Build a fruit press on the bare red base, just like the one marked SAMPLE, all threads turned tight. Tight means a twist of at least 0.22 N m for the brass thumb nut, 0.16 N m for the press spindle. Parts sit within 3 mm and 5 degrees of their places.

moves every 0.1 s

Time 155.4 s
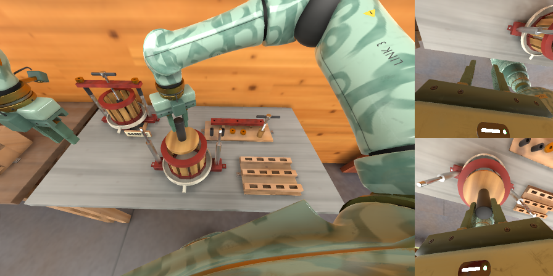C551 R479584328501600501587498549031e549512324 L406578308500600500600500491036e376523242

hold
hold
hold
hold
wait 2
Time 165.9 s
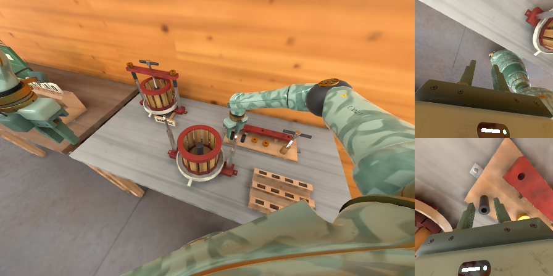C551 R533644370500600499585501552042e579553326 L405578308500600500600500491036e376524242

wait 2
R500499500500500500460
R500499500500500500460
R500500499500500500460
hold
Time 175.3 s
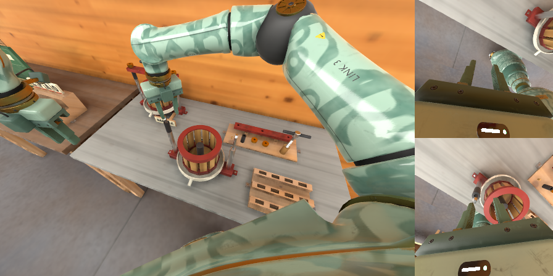C551 R469584345501600501585499552042e538518324 L405579308500600500600500491036e376524242

R552505512
R553508512
R553508511
R553508511
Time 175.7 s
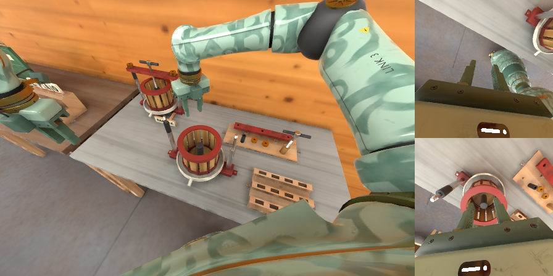C551 R491587351500600501585499552042e558518327 L405579308500600500600500491036e376524242

R553509511
R553509511
R553509512
R553508512
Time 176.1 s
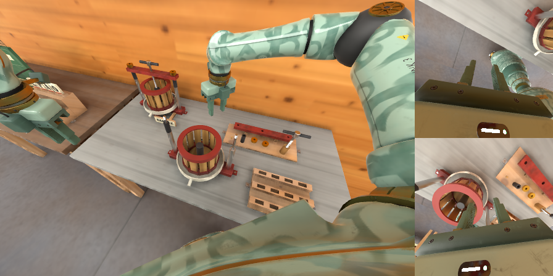C551 R513590356500600501585499553042e578521326 L405578308500600500600500491036e376524242

R553509511
R550514510e533509490
R547521510e530512489
R540530509e523518492
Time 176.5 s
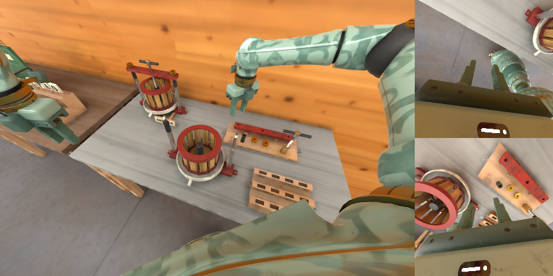C551 R534596361500600500585500552042e593525321 L405578308500600500600500491036e376523242

R533538508e515519495
R525546505e507523499
R517549503
R511546502
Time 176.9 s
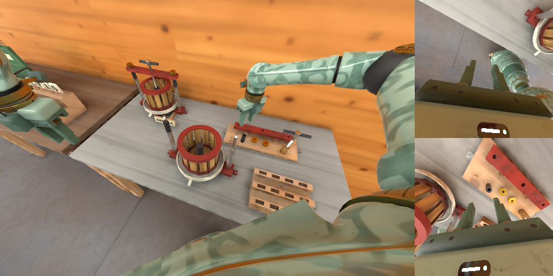C551 R545614364500600500585500552042e597535320 L405578308500600500600500491036e375524242

R509541502
R506531501
R504521501
R502510500
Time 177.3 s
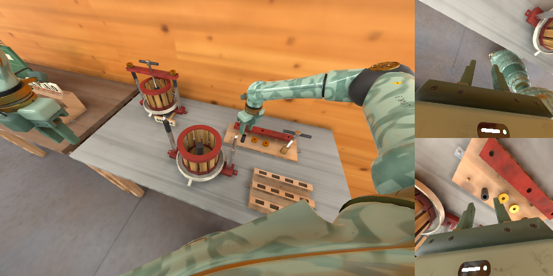C551 R547629365500600500585500552042e596542321 L405578308500600500600500491036e376524242

hold
hold
hold
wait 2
R500499501
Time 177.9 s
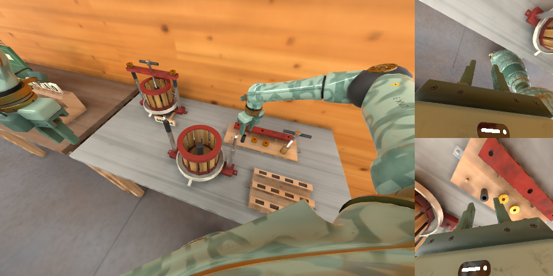C551 R548629365500600500585500552042e596542321 L405578308500600500600500491036e376524242

hold
hold
hold
R500509500
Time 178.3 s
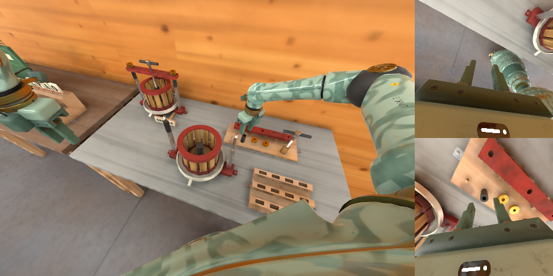C551 R547630365500600500585500552042e596542321 L405578308500600500600500491036e376524242

R500518500
R500524500
R499525500
R500523500
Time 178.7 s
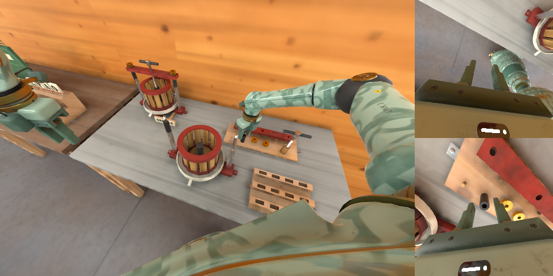C551 R547640366500600500585500552042e593548322 L405578308500600500600500491036e376524242

R500519500
R501510500
R501503499
hold
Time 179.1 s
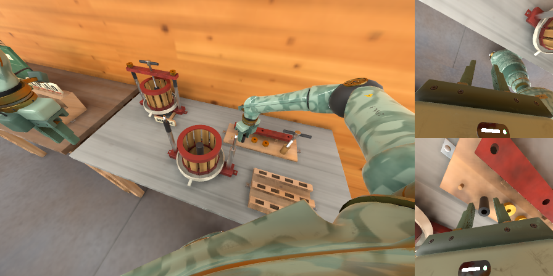C551 R547644366500600500585500552042e591551322 L405578308500600500600500491036e376524242

R500499499500500500460
R500499500500500500460
R500500500500500500460
hold
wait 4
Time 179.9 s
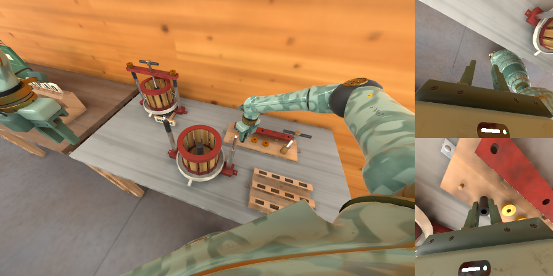C551 R547644366500600500585500552021e591551322 L405578308500600500600500491036e376524242

R500490500e501491501
R500478499
R499466498
R498459496
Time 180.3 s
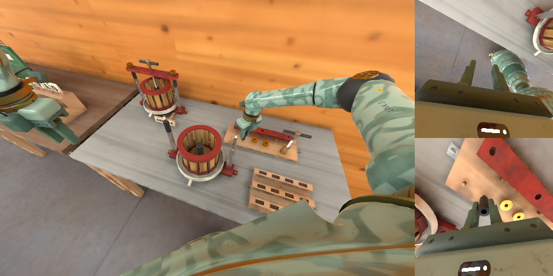C551 R547636365500600500585500552021e594545321 L405578308500600500600500491036e376524242

R496452494
R495448491
R495447489
R494447489
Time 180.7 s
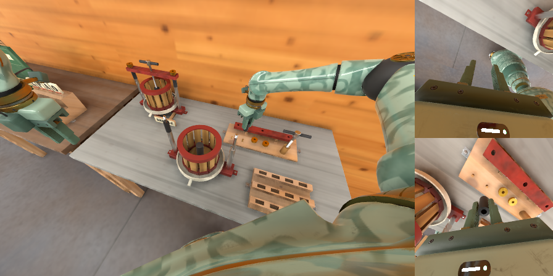C551 R546615362500600501585500552021e600535319 L405578308500600500600500491036e376524242

R494447489e506472494
R494447489
R494447488
R493448487
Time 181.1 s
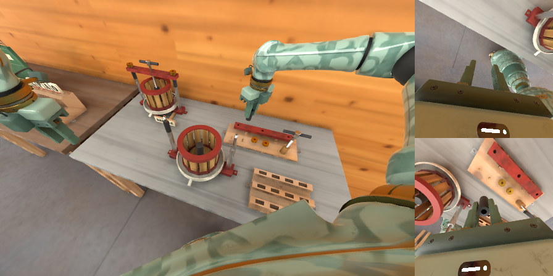C551 R544593357500600501585499552021e602524316 L405578308500600500600500491036e376524242

R490450483
R487454476
R482464467
R478475460
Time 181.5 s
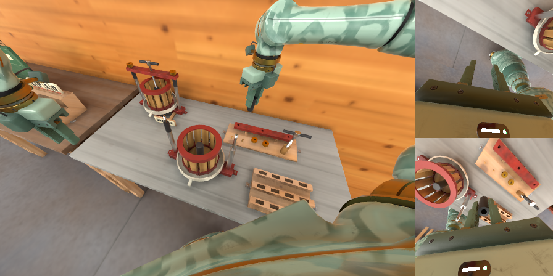C551 R539574347501600501585498552021e603515313 L405578308500600500600500491036e376524242

R475487455
R474495454
R476500457
R479503464
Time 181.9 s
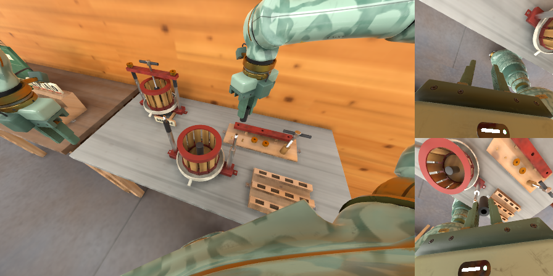C551 R530572329502600502585498552021e599509313 L405578308500600500600500491036e376524242

R487509477
R493513488
R498510496
hold
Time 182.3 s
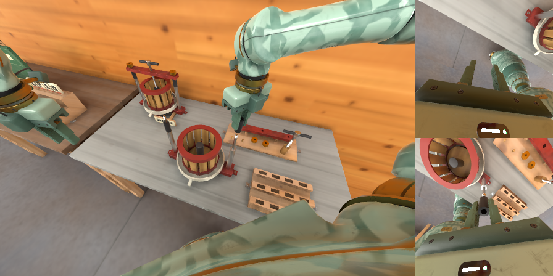C551 R526576323502600501585498552021e597510314 L405578308500600500600500491036e376524242

hold
hold
R500504499
R500509500
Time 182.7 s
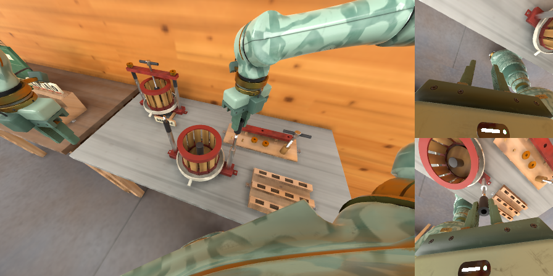C551 R526577323501600501585498552021e597510315 L405578308500600500600500491036e376524242

R500510500
R500509499
R500508499
R500507499
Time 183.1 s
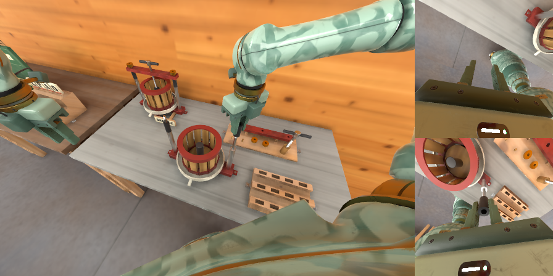C551 R526581323501600501585498552021e596512316 L405578308500600500600500491036e376524242

R500507499
R500507499
R500507500
R500506500
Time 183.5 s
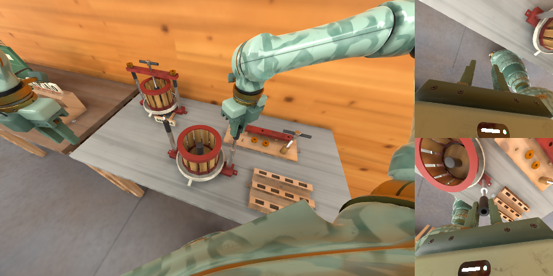C551 R526584323501600501585498552021e596514317 L405578308500600500600500491036e376524242

R500504499
hold
hold
R500501499
R500499500
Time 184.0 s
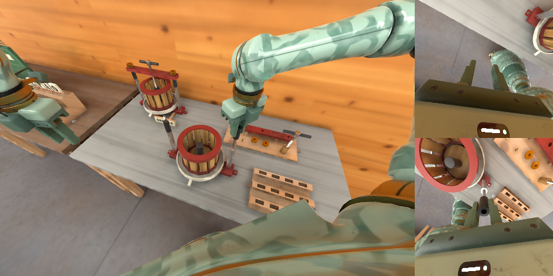C551 R526584323501600501585498552021e596514317 L405578308500600500600500491036e376524242

hold
R500500501
hold
R499500499
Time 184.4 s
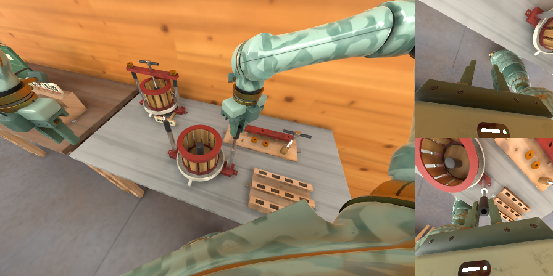C551 R526584323501600501585499552021e596514317 L405578308500600500600500491036e376524242

hold
R499500498
R500501497
hold
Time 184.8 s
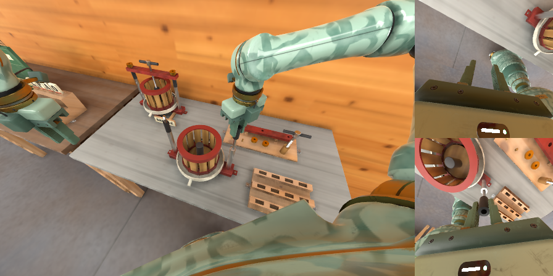C551 R526584323502600501585498552021e596514317 L405578308500600500600500491036e376524242

R501501498
R502501498
R502501499
R501501500
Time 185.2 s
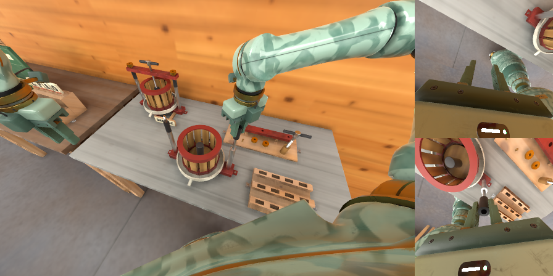C551 R526584323501600501585499552021e597514316 L405578308500600500600500491036e376524242

R500501501
hold
R500503500
R500503499
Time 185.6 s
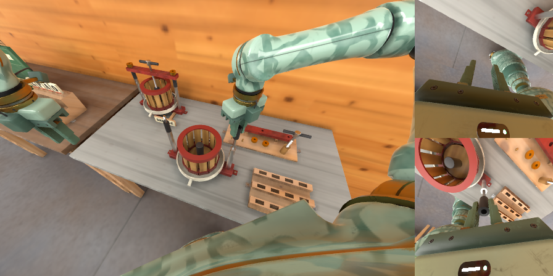C551 R526584323501600501585499552021e596514317 L405578308500600500600500491036e376524242

hold
hold
hold
R500508499
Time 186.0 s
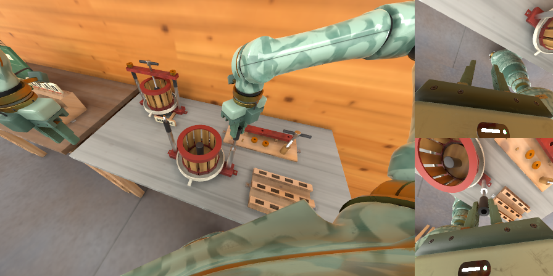C551 R526585323501600501585499552021e596515317 L405578308500600500600500491036e376524242

R500517499e496507504
R500524499e495509505
R500526499
R500523499
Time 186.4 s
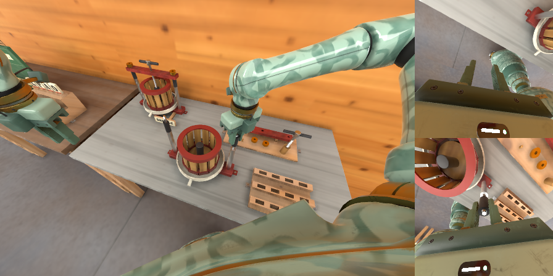C551 R526595323501600501585498552021e595518319 L405578308500600500600500491036e376523242

R500518499
R500513499
R500509499
R500505499
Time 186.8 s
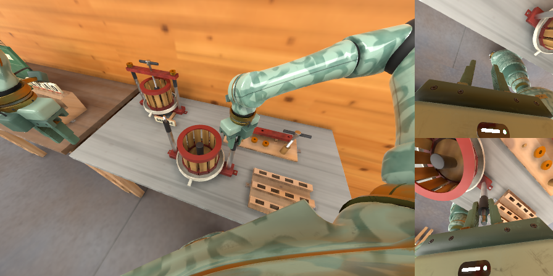C551 R526600323501600501585499552021e594522320 L405578308500600500600500491036e376523242

hold
hold
R500500499500500500515
hold
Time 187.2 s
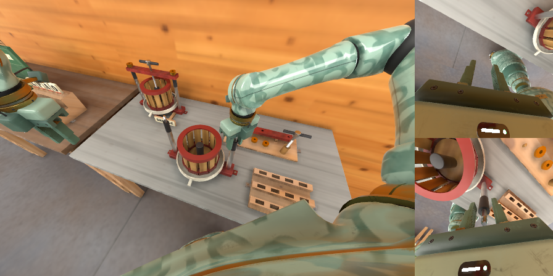C551 R526601323501600501585499552036e594522320 L405578308500600500600500491036e376523242

hold
R500499500
R500494500
R500485500
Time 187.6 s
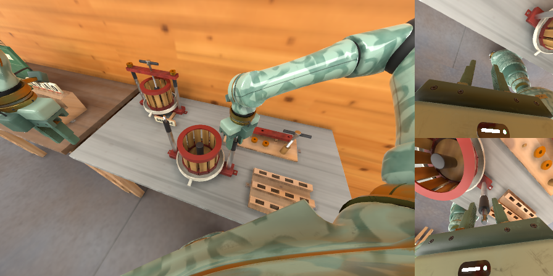C551 R526599323501600501585499552036e594522320 L405578308500600500600500491036e376523242

R500473500
R501463500
R507464507500497500520
R519475519500492500500
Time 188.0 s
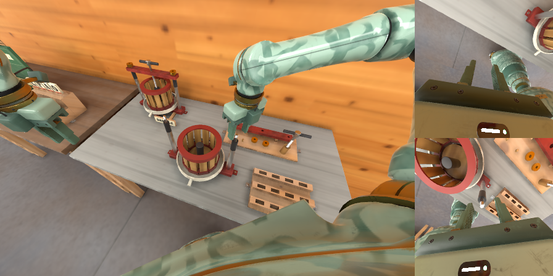C551 R528585325501600501583499555056e597515317 L405578308500600500600500491036e376524242

R529489530500488500500
R535502535500485499500
R537509537500485499500
R537510538500485499500
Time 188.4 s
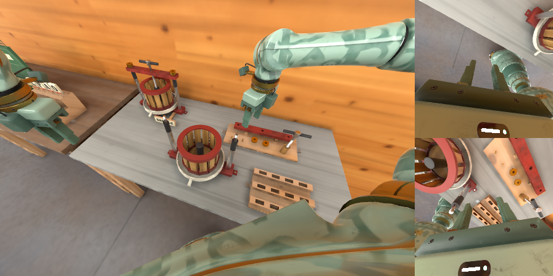C551 R541586340501600500570499571056e607521312 L405578308500600500600500491036e376524242

R537510538501484500500
R536511537501484500500
R537511538501485499500
R537511538501485499500
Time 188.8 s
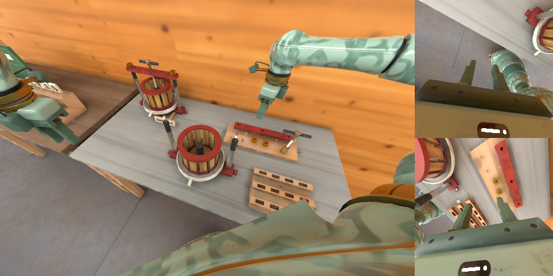C551 R556590356500600500552500585056e611527309 L405578308500600500600500491036e375523242

R536514537501485499500
R535520535501486499500
R531529532501488499500
R525537527501491500500
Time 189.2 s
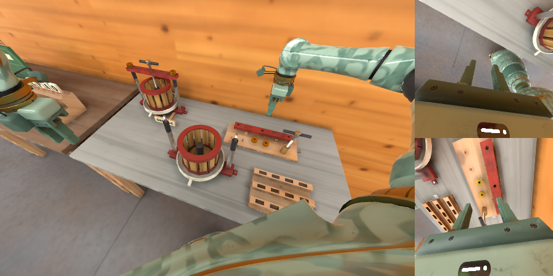C551 R569600371500600500535500594056e610532311 L405578308500600500600500491036e375523242

R519544520501494500500e491516508
R514549513e489518510
R509548509e489519508
R507544507e489519507
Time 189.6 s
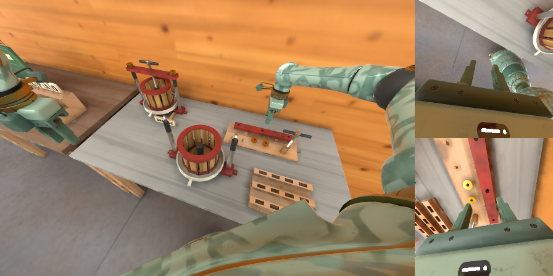C551 R574620377499600499532501595056e606540315 L405578308500600500600500491036e376524242

R505535506
R503526504
R502516502
R501507500
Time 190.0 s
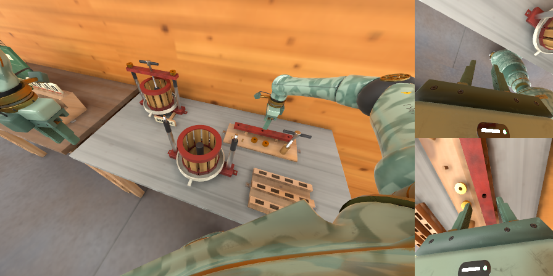C551 R575629378499600500532501595056e602546317 L405578308500600500600500491036e376524242

hold
hold
hold
R500508500
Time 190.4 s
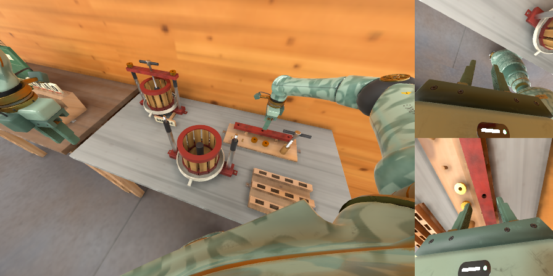C551 R575630378499600500532500595056e602546317 L405578308500600500600500491036e376524242

R500517500
R500522500
R500523500
R501523499
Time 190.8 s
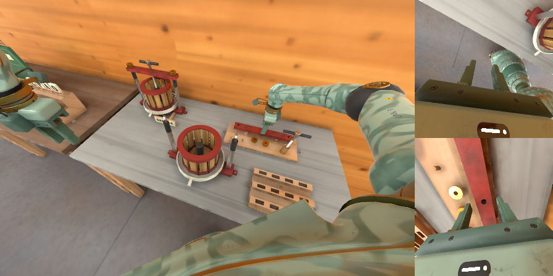C551 R575639378499600500532501595056e599551318 L405578308500600500600500491036e376524242

R500522499
R501520500
R500517500
R500509500
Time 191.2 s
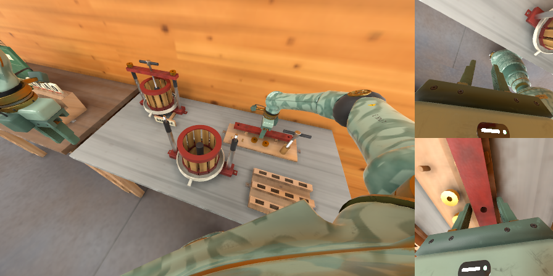C551 R575648378499600499532501595056e595556318 L405578308500600500600500491036e376524242

hold
hold
R500499499500500500460
R501500499500500500460
R501500499500500500460
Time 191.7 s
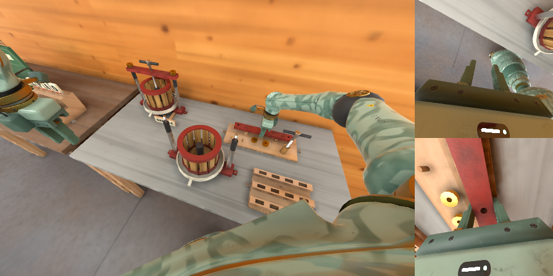C551 R574648379499600500532501595040e595557319 L405578308500600500600500491036e376524242

R501500500500500500490
R500500500500500500490
R500500500500500500490
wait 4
R500493500
R500486500
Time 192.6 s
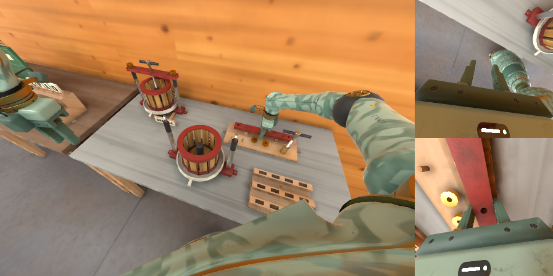C551 R575647378499600500532501595040e595556318 L405578308500600500600500491036e376524242

R500482500
R500482499
R500488499
hold
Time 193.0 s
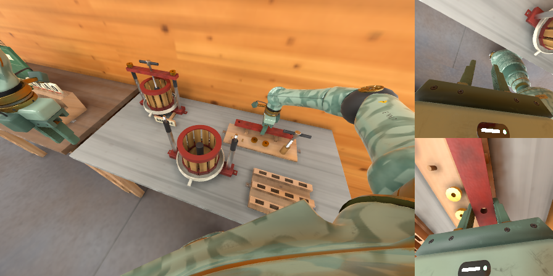C551 R575641378499600500532500595040e598553318 L405578308500600500600500491036e375524242

hold
R500488500e503491501
R500476500e507485499
R500465500e511481497
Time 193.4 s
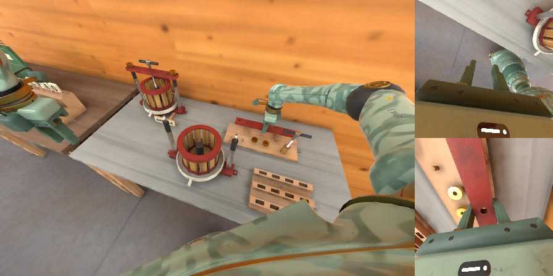C551 R575637378499600500532500595040e600550317 L405578308500600499600500491036e376523242

R499459499e512479495
R498454499e511479496
R497451501e509478495
R495448502
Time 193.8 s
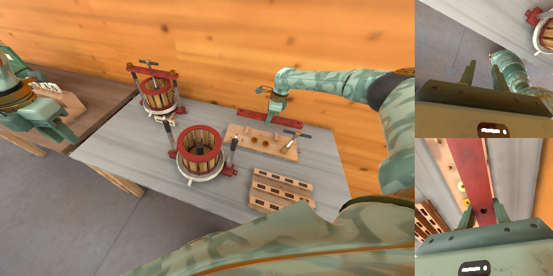C551 R574619378500600500532500595040e604541316 L405578308500600500600500491036e375523242

R493445502
R491443502
R490443502
R487444501
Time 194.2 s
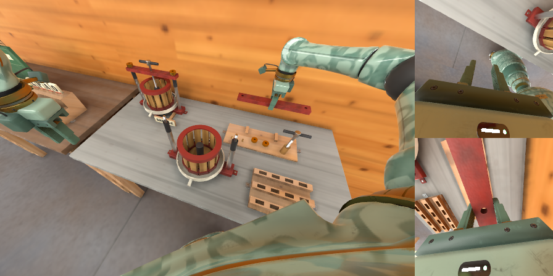C551 R572597379500600500532500595040e605533315 L405578308500600500600500491036e375524242

R482447498e494475502
R473457490
R463466483
R456480476
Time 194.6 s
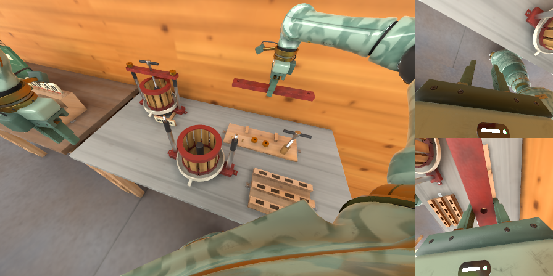C551 R561579375500600501532499595040e603524315 L405578308500600500600500491036e375523242

R454490473
R453496472
R452497472
R452498471
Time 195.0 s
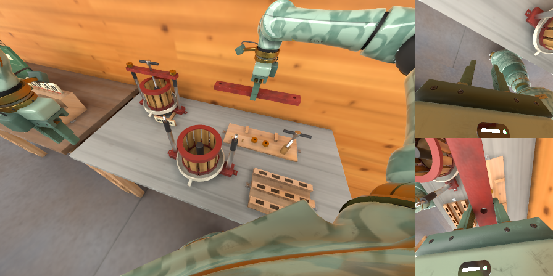C551 R542577364501600501532499595040e598521317 L405578308500600500600500491036e375523242

R453498471e480489508
R453497471e475487509
R452497470e472487509
R452498470
